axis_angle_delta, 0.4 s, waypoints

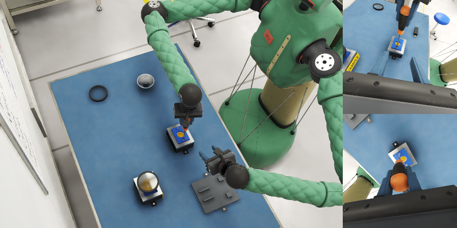R 718 158 231, 0 0 -100, 91 -42 0, 29. L 714 321 246, 0 -83 -55, -100 0 0, 50. Base. Camera 1253 829 1766, -28 -41 -87, -87 49 5

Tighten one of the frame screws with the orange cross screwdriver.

right position: -0.2 0.0 -0.2; rotation: 0.00 -0.01 -1.00 34.3; gripper: 0.0
left position: 0.0 0.0 0.0
base: 0.0 0.0 0.0
